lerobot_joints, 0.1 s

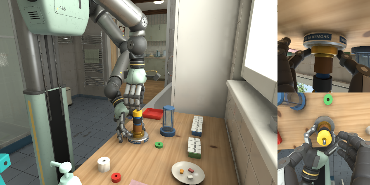R joints 87 18 -116 88 -62 -2 -110, 518 -89 165, 0 0 -100, 0 -100 0, 64, tips 0 -41 145, 23 40 146, 0 41 147, -23 40 146. L joints 43 12 -112 77 25 -46 -17, 511 -88 35, 70 -34 -63, 43 90 0, 52, tips 0 37 144, 23 -78 145, 0 -33 146, -23 -78 145. Torso joints 901. Base. Camera 773 -702 385, -36 90 -25, 93 38 0
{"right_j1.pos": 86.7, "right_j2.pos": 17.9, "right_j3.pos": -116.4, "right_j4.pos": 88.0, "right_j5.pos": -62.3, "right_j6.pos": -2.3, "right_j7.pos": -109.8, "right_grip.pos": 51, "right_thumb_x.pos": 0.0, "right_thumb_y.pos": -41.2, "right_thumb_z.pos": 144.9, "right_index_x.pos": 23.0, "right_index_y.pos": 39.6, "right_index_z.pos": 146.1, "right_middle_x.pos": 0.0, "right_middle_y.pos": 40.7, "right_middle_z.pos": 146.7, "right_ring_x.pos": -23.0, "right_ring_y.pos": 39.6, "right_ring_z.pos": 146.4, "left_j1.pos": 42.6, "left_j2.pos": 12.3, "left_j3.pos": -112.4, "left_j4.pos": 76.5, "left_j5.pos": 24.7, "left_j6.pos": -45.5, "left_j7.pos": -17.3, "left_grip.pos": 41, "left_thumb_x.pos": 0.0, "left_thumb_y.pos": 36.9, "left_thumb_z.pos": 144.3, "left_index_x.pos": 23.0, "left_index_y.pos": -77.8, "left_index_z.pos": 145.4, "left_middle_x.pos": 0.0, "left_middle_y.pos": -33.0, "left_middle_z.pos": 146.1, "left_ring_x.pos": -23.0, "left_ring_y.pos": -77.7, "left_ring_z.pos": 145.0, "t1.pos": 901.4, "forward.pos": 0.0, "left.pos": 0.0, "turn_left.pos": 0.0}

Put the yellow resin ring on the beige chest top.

{"right_j1.pos": 85.7, "right_j2.pos": 17.5, "right_j3.pos": -116.8, "right_j4.pos": 86.7, "right_j5.pos": -61.5, "right_j6.pos": -2.6, "right_j7.pos": -110.6, "right_grip.pos": 50, "right_thumb_x.pos": 0.0, "right_thumb_y.pos": -40.2, "right_thumb_z.pos": 144.9, "right_index_x.pos": 23.0, "right_index_y.pos": 38.6, "right_index_z.pos": 146.1, "right_middle_x.pos": 0.0, "right_middle_y.pos": 39.7, "right_middle_z.pos": 146.7, "right_ring_x.pos": -23.0, "right_ring_y.pos": 38.6, "right_ring_z.pos": 146.4, "left_j1.pos": 42.4, "left_j2.pos": 12.2, "left_j3.pos": -112.4, "left_j4.pos": 76.1, "left_j5.pos": 24.4, "left_j6.pos": -45.4, "left_j7.pos": -17.2, "left_grip.pos": 30, "left_thumb_x.pos": 0.0, "left_thumb_y.pos": 5.1, "left_thumb_z.pos": 134.5, "left_index_x.pos": 23.0, "left_index_y.pos": -77.7, "left_index_z.pos": 145.5, "left_middle_x.pos": 0.0, "left_middle_y.pos": 12.1, "left_middle_z.pos": 127.1, "left_ring_x.pos": -23.0, "left_ring_y.pos": -77.8, "left_ring_z.pos": 144.9, "t1.pos": 901.1, "forward.pos": 0.1, "left.pos": 0.1, "turn_left.pos": 0.0}
